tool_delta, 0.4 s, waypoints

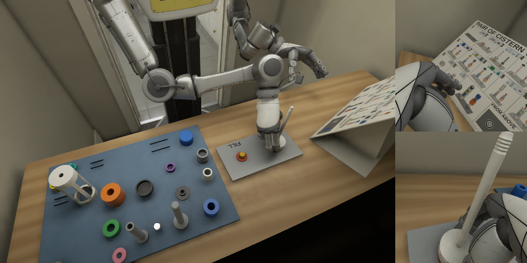R 239 561 391, 32 94 -11, -34 1 -94, 50, tips 13 18 134, 27 84 136, 7 84 135, -11 47 60. L 376 468 602, 23 46 -86, -97 0 -26, 104, tips 9 10 133, 25 -112 135, 6 -113 135, -11 -113 131. Base. Camera 600, -3 79 61, 100 3 0

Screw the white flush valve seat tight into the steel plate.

R498500498494498511485t501513498i498492499m499491498r500500500 L500500499i500500500m500500500 B500500500
